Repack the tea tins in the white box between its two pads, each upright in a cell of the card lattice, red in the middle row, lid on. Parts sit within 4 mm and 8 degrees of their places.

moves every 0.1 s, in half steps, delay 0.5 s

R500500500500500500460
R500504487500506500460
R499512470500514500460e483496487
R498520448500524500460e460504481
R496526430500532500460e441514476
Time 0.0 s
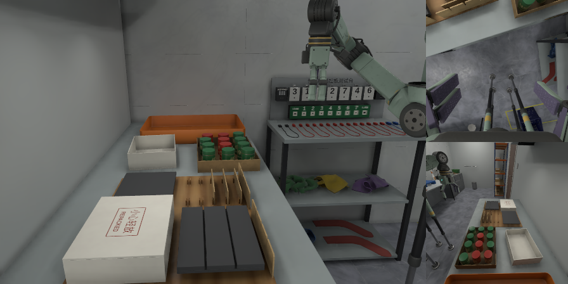C517 R580536482500600500524500597120e633506548

R496530419500538500460e438508466
R495532415500538500460e438506460
R496530419499538502460e435514457
R497530418499538502460e435516452
R496532419500538500460e440512450
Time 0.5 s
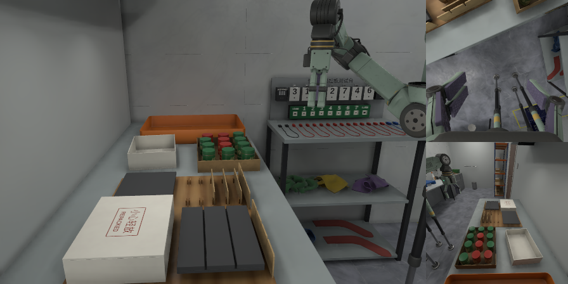C517 R580539474500600500536500593097e630505546

R497530416498538499460e437518445
R497530418497538501466e436526442
R497532418499540502500e448514438
R494530419499540502500e455508436
R495530417499538502500e455514432
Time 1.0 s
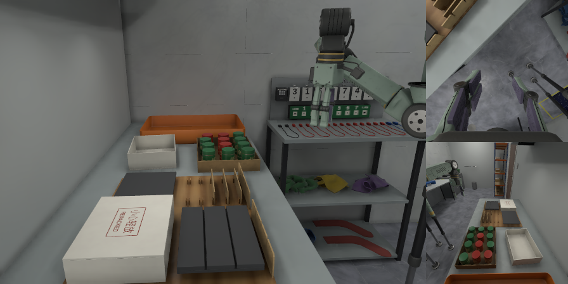C517 R579547453500600501566500575051e613508535

R497532418497538501500e461510432
R497532418497538501500e462518430
R497530416499540502500e463520427
R495530417500538500500
R495530417498538499500
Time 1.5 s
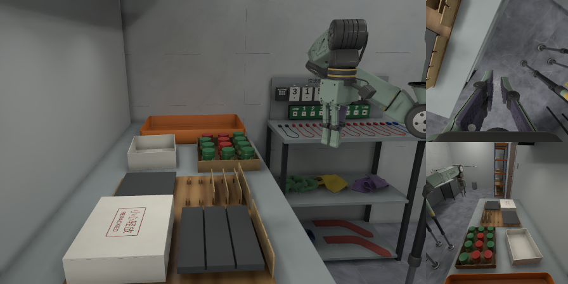C517 R578555431500600501588500547013e598512519

R495530417497540501500e477520425
R496530419499538502500e477530425
R497532418499538502500e484522422
R497528427499534502500
R498520444497528501500
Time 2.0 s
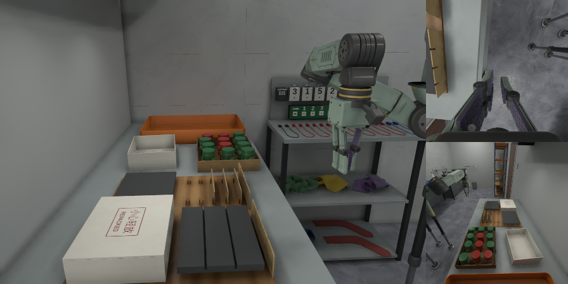C517 R577563409501600501599499514013e588515499

R496512464497518501500
R497504484
hold
hold
hold
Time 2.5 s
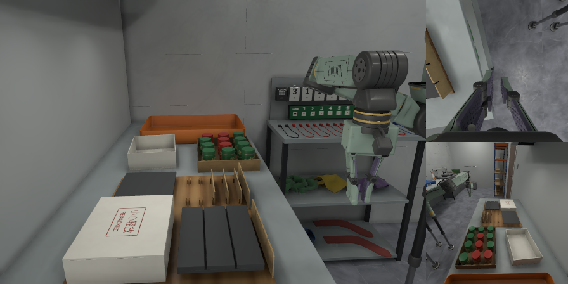C517 R577571388500600501598500482013e584520479

B502499501
B509495504
B519490509
B528484514
R497502501 B536480518
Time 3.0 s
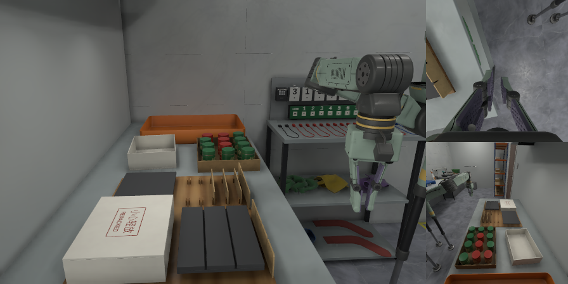C517 R577572385500600500597500476013e584520475

B544476522
B551473525
B556470527
B560468528
B561467529
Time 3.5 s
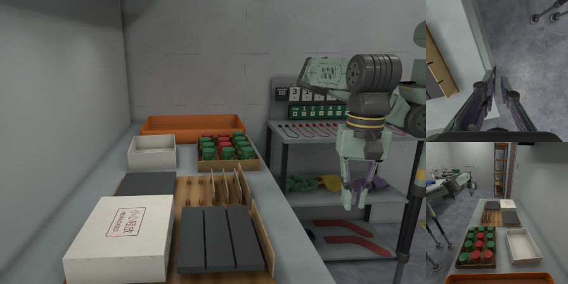C517 R572572387500600500598500479013e578520477

B562466531
B561467530
B558469528
B554471526
B549474524
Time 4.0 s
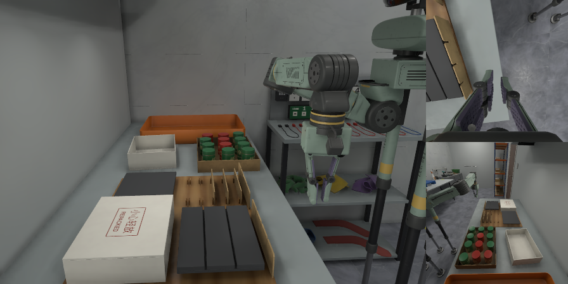C517 R556572395500600500599500488013e555520484

B542477521
B535481518
B527485513
B518490509
B508495504
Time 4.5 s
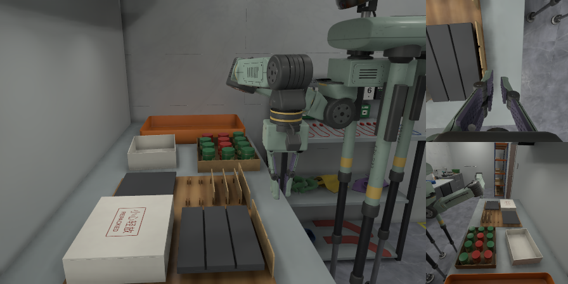C517 R538572400500600500600500499013e527520489

hold
hold
hold
hold
R501514498
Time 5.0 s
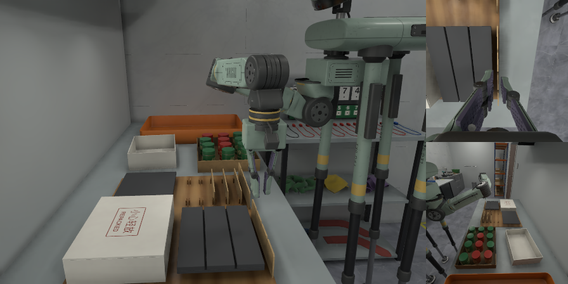C517 R529572403500600500600500504013e512520491

R501532496
R501558492
R502574490500498500500
R503576493
R501564496
R501548498
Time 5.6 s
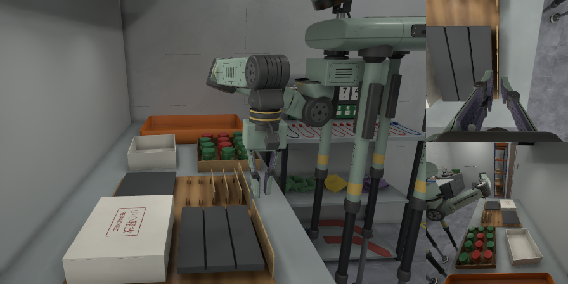C517 R529573402500600500600500504013e511520491

R503532499
R500514500
R500504500
hold
R500500500500500500487
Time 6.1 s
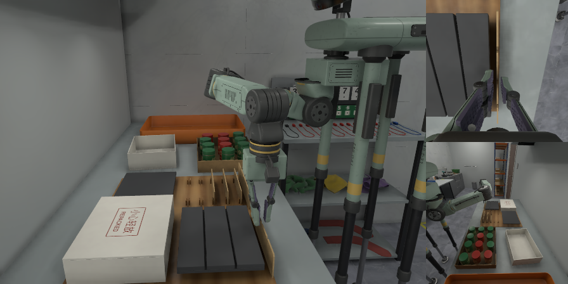C517 R529590401500600500600500505013e509528489

hold
hold
R500500500
hold
hold
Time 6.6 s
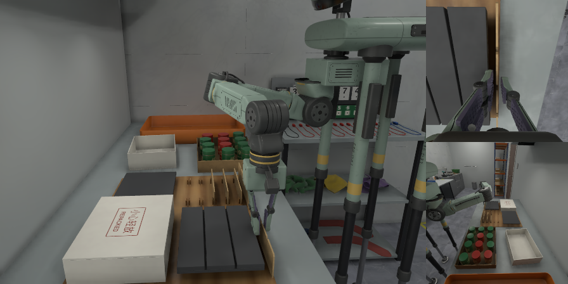C517 R529594400500600500600500505013e509530488

hold
hold
R500484500
R500462500
R500432500
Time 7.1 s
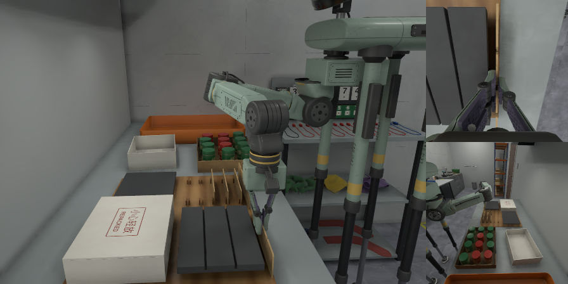C517 R529594400500600500600500505002e509530488

R496416500
R470422500498500499500
R441444499496500499500
R419484500494502500500
R416520501494502500500
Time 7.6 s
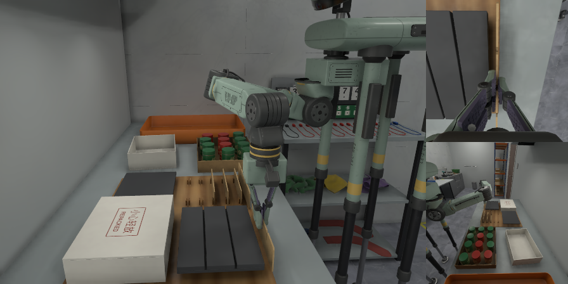C517 R529589400500600500600500505002e509528489

R444540501496500500500
R477542500497500501500
R498526499
R502508501
hold
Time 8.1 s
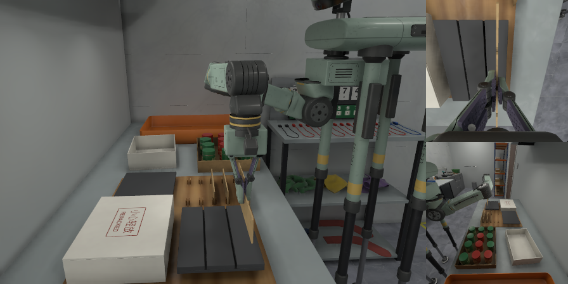C517 R517575400500600497600500504002e510523491

hold
hold
R502504501498500499500
R502508501
R500510500498500499500
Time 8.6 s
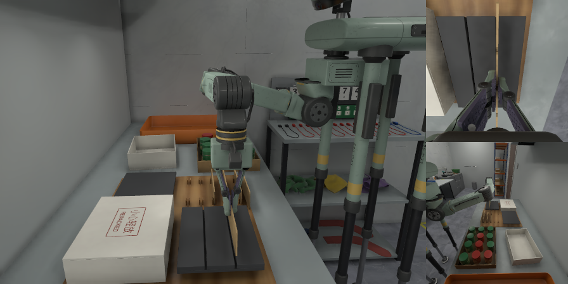C517 R512582400500600495600500504002e508527493

R500508500
R500506500
R498504499
hold
R496500499
R496500500
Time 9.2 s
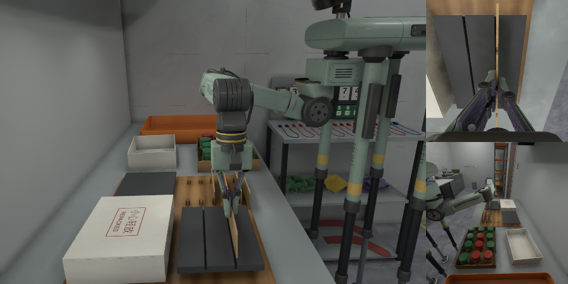C517 R512583400500600494600500504002e507528494

R497502501
R500504500
R501506498502500501500
R501508498
R503508499504500500500
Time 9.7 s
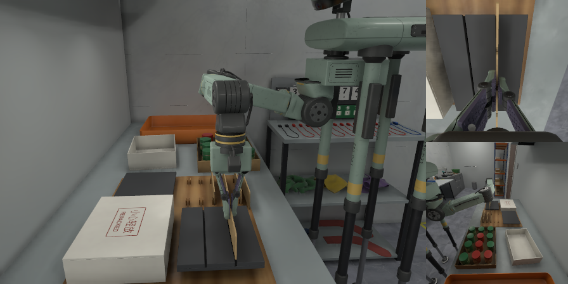C517 R511584400500600494600500504002e507528494

R503508499504500500500
R501508496504500501500
R499508497504500501500
R500506500
R500504500
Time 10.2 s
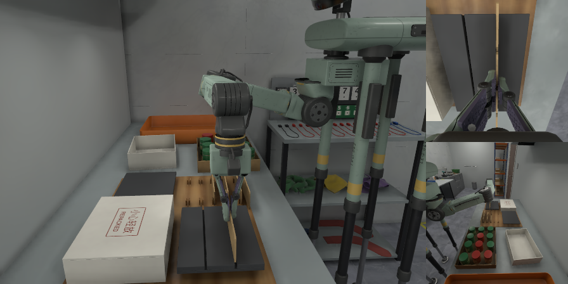C517 R511586400500600495600500504002e507529494

hold
hold
hold
R500500500500500500510
R500500500500500500507
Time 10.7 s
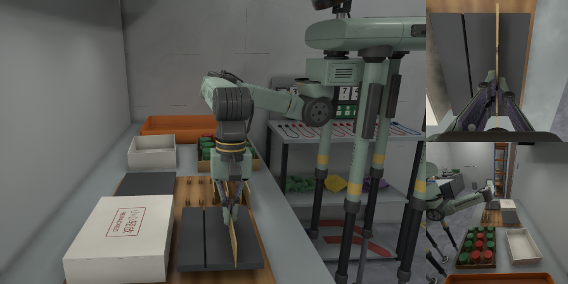C517 R512588400500600498600500504002e508529491

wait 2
R500496500
R500478500
R502456505
R508446531
R515452563
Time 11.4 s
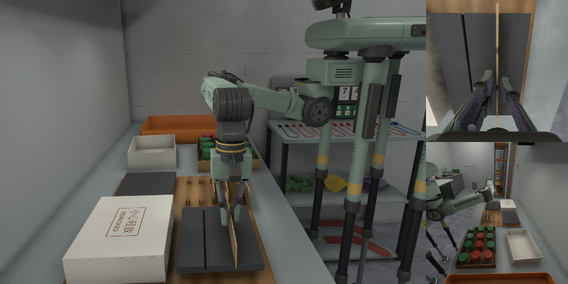C517 R512588400500600499600500504013e508529491

R520472591
R524490603503500499500
R524500607
R523502609
R525502612
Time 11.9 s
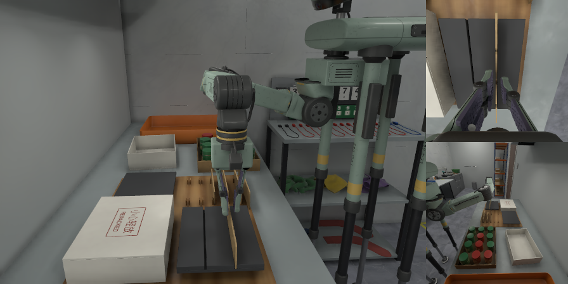C517 R512580402500600498600500504013e508526493

R525500610
R526502612e512508605
R525502610
R524506607
R523512598
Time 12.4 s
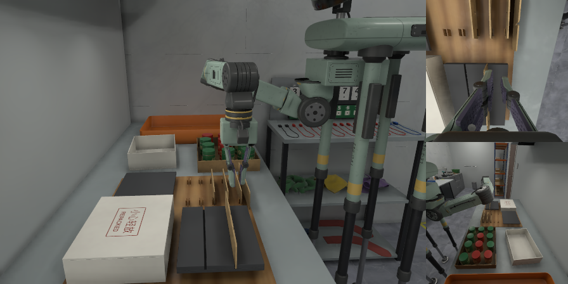C517 R518577428499600498600501504013e506521518

R517526570503500497500
R507534533
R503528510
R501510503
hold
